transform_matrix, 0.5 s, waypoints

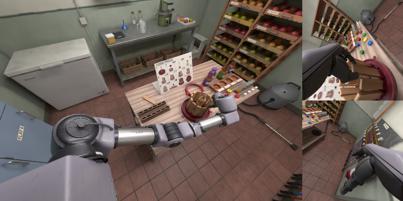R 423 -451 501, 0 0 -100, 100 0 0, 96, tips 15 -12 123, 26 105 124, 5 106 125, -16 106 122, -40 102 103. L 741 245 200, 0 34 -94, -97 -24 -8, 15, tips 15 -25 124, 22 -64 126, 5 -45 63, -12 -43 56, -28 -40 51. Base. Head 65 54. Camera 190 66 789, 24 53 -81, 91 -42 0
right matrix: 0.000 1.000 0.000 0.423 1.000 0.000 0.000 -0.451 0.000 0.000 -1.000 0.501; gripper: 0.096; thumb: 0.015 -0.012 0.123; index: 0.026 0.105 0.124; middle: 0.005 0.106 0.125; ring: -0.016 0.106 0.122; little: -0.040 0.102 0.103
left matrix: 0.249 -0.969 -0.004 0.741 -0.911 -0.235 0.338 0.245 -0.328 -0.081 -0.941 0.200; gripper: 0.015; thumb: 0.015 -0.025 0.124; index: 0.022 -0.064 0.126; middle: 0.005 -0.045 0.063; ring: -0.012 -0.043 0.056; little: -0.028 -0.040 0.051
base: 0.000 0.000 0.000
head: 1.142 0.946

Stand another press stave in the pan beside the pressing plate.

left matrix: 0.250 -0.968 -0.001 0.742 -0.907 -0.234 0.349 0.246 -0.338 -0.086 -0.937 0.190; gripper: 0.000; thumb: 0.018 -0.038 0.121; index: 0.021 -0.050 0.122; ring: -0.012 -0.043 0.057
